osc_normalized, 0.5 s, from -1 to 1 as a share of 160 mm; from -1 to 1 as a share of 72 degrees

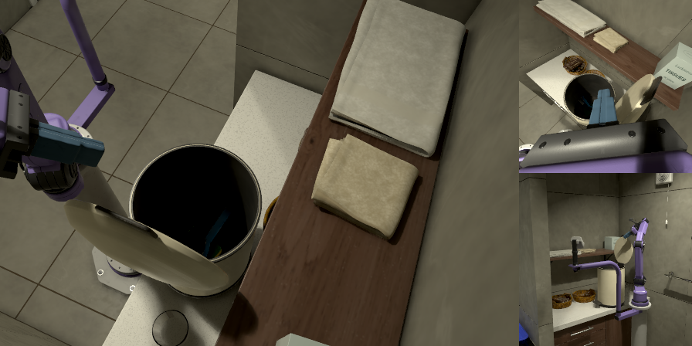R 333 -139 607, 70 39 -60, 66 -68 33, 0. Camera 580 -294 1039, -10 44 -89, 92 38 9

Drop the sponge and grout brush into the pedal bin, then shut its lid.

[0.141, -0.606, -0.028, 0.055, -0.010, -0.175, 1.00]
